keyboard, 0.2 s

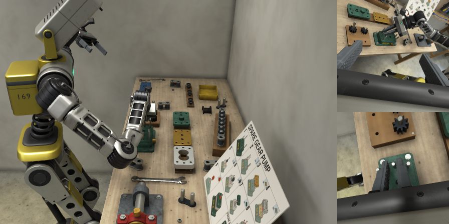R -93 732 1316, 1 79 62, 100 0 -2, 15. L -327 477 1509, 69 47 -54, -40 -37 -84, 110. Base. Camera 826, 1 47 88, 100 -2 0

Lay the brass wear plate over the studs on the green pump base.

R> d1 r20 s7
